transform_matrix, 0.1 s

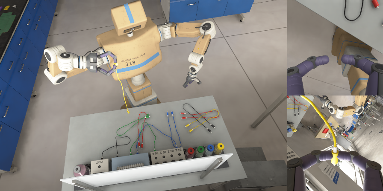R 343 -197 681, 22 91 -35, -47 42 78, 6, tips 0 -12 129, 0 11 130. L 336 293 172, -13 -3 -99, 24 -97 0, 21, tips 0 19 130, 0 -19 131. Base. Camera 985 -304 1312, -53 18 -83, 44 89 -9
right matrix: -0.855 -0.471 0.220 0.343 0.004 0.417 0.909 -0.197 -0.519 0.778 -0.354 0.681; gripper: 0.006; thumb: 0.000 -0.012 0.129; index: 0.000 0.011 0.130
left matrix: 0.962 0.239 -0.129 0.336 0.237 -0.971 -0.032 0.293 -0.133 0.000 -0.991 0.172; gripper: 0.021; thumb: 0.000 0.019 0.130; index: 0.000 -0.019 0.131
base: 0.000 0.000 0.000

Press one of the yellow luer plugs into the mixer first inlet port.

right matrix: -0.855 -0.469 0.219 0.343 0.003 0.418 0.909 -0.198 -0.518 0.778 -0.356 0.681; gripper: 0.000; thumb: 0.000 0.007 0.115; index: 0.000 -0.018 0.106
left matrix: 0.962 0.239 -0.130 0.336 0.237 -0.971 -0.033 0.293 -0.135 0.001 -0.991 0.172; gripper: 0.022; thumb: 0.000 0.020 0.130
base: 0.018 0.006 0.024
